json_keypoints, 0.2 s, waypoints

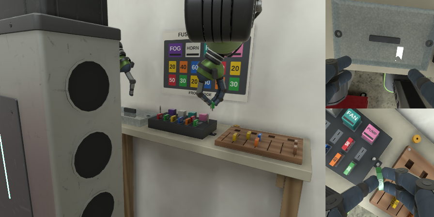R 425 -94 984, 35 2 -94, 63 -75 22, 2, tips 0 -9 144, 12 10 146, -12 10 146. L 405 312 986, 4 1 -100, -1 -100 -1, 80, tips 0 50 145, 12 -48 147, -12 -48 147. Base. Camera -296 -344 1118, 83 52 -22, 54 -84 1
{"right": {"points": [383.2, -95.8, 1096.1, 417.8, -85.3, 981.1, 431.7, -101.7, 985.9], "thumb": [0.0, -8.8, 143.7], "index": [11.5, 10.3, 145.8], "middle": [-11.5, 10.3, 145.9]}, "left": {"points": [399.9, 310.4, 1106.0, 404.1, 261.7, 985.5, 405.4, 361.9, 986.7], "thumb": [0.0, 49.5, 145.5], "index": [11.5, -47.9, 146.9], "middle": [-11.5, -47.9, 146.9]}, "base": [0.0, 0.0, 0.000]}

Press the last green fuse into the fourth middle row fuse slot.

{"right": {"points": [414.9, -47.0, 1098.3, 429.8, -44.1, 978.9, 436.1, -63.0, 980.9], "thumb": [0.0, 18.2, 126.7], "index": [11.5, -14.5, 132.0], "middle": [-11.5, -14.1, 132.7]}, "left": {"points": [400.0, 310.4, 1106.0, 404.2, 261.6, 985.4, 405.5, 362.2, 986.7], "thumb": [0.0, 49.2, 146.1], "index": [11.5, -48.3, 147.0], "middle": [-11.5, -48.3, 147.0]}}
